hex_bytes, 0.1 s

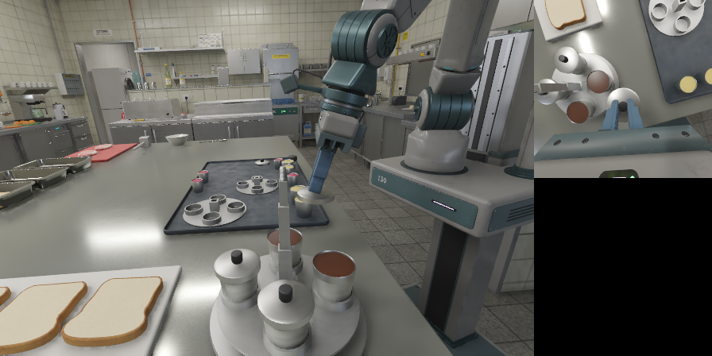R 77 159 413, -28 96 3, 15 1 99, 14. Camera 1170, -2 33 94, 100 5 0

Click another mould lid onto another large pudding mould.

7CC6DE7F0800800800FFF
